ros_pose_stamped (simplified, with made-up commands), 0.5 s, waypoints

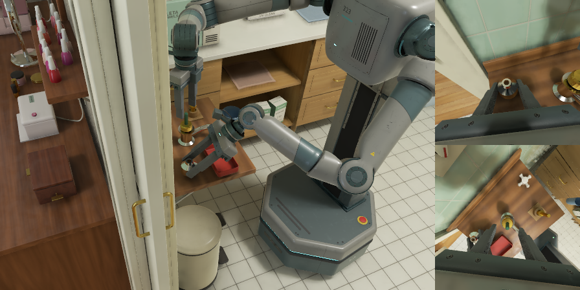R 670 -162 1008, 0 0 -100, -89 -46 0, 62. L 742 -25 897, 70 -23 -68, -32 -95 0, 52. Camera 1185 729 1858, -42 -58 -70, -83 55 5
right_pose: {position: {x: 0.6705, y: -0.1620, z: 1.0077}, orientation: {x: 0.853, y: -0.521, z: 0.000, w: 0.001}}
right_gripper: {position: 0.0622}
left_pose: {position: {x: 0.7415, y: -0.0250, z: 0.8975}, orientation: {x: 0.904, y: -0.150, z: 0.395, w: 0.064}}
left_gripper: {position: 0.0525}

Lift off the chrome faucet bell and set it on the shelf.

right_pose: {position: {x: 0.6705, y: -0.1619, z: 0.9877}, orientation: {x: 0.824, y: -0.566, z: 0.000, w: 0.000}}
right_gripper: {position: 0.0578}
left_pose: {position: {x: 0.7405, y: -0.0266, z: 0.8835}, orientation: {x: 0.904, y: -0.150, z: 0.395, w: 0.064}}
left_gripper: {position: 0.0426}
